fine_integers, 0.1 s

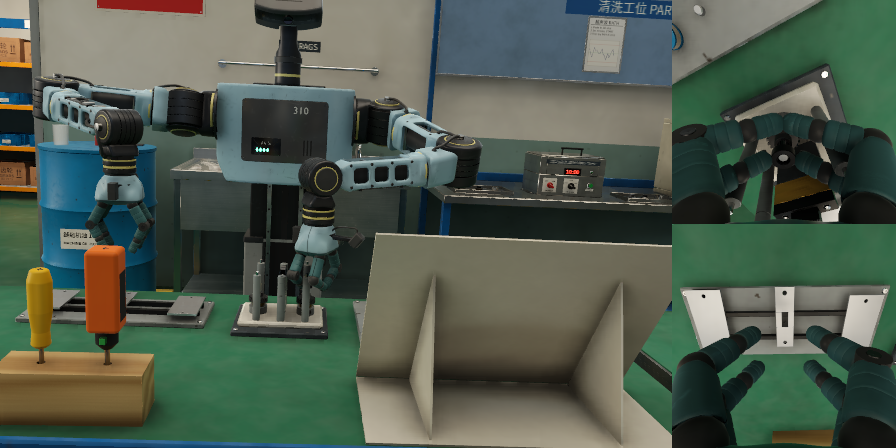R 389 -294 126, 0 0 -100, 0 100 0, 39, tips 18 -28 131, 19 27 131, -19 27 131, -19 -27 131. L 436 81 57, 0 0 -100, 90 -43 0, 0, tips 19 6 109, 19 -8 108, -19 -18 109, -19 17 109. Base. Camera 1563 62 415, -98 4 -19, 4 100 5
38884,-29371,12571,-54,-31410,-48,3866,1850,-2758,13068,1857,2728,13078,-1857,2708,13073,-1857,-2697,13064,43576,8069,5654,-26569,-16709,-3,0,1859,566,10891,1857,-760,10843,-1857,-1766,10874,-1857,1702,10881,0,0,0

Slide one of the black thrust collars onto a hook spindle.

38883,-29366,12571,-54,-31410,-50,3924,1850,-2801,13056,1857,2798,13064,-1857,2779,13060,-1857,-2704,13058,43647,8055,5646,-26574,-16714,-7,0,1859,463,10804,1857,-663,10801,-1857,-1588,10813,-1857,1522,10815,-9,-9,0
